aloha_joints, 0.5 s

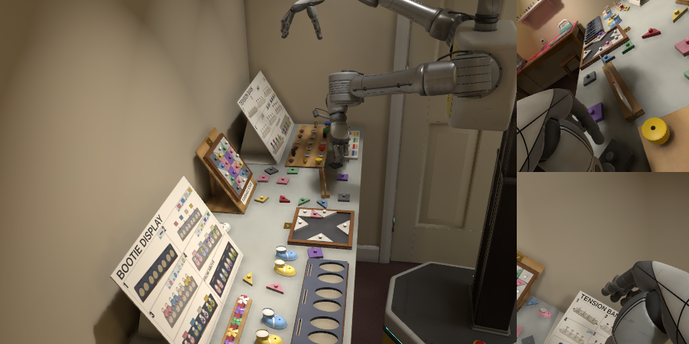R joints 103 43 -55 88 -109 98 -117, 625 -14 518, 5 0 -100, 100 0 5, 104, tips 9 -10 133, 25 112 135, 7 113 135, -11 113 131. L joints 82 1 -98 75 98 -103 -159, 507 -62 27, -2 5 -100, 35 -94 -5, 14, tips 16 -29 122, 18 -72 124, 7 -47 80, -11 -43 71. Torso joints 768. Camera 194 1583 880, 32 -82 -47, -94 -33 -6
[1.431, 0.014, -1.703, 1.307, 1.706, -1.800, -2.772, 0.14, 0.016, -0.029, 0.122, 0.018, -0.072, 0.124, 0.007, -0.047, 0.080, -0.011, -0.043, 0.071, 1.796, 0.746, -0.964, 1.541, -1.910, 1.714, -2.035, 1.00, 0.009, -0.010, 0.133, 0.025, 0.112, 0.135, 0.007, 0.113, 0.135, -0.011, 0.113, 0.131, 0.768]

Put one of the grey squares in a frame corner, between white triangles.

[1.425, 0.013, -1.716, 1.305, 1.703, -1.787, -2.774, 0.08, 0.017, -0.034, 0.122, 0.018, -0.068, 0.124, 0.007, -0.047, 0.080, -0.011, -0.043, 0.071, 1.796, 0.745, -0.964, 1.540, -1.910, 1.714, -2.036, 1.00, 0.009, -0.010, 0.133, 0.025, 0.112, 0.135, 0.007, 0.113, 0.135, -0.011, 0.113, 0.131, 0.767]
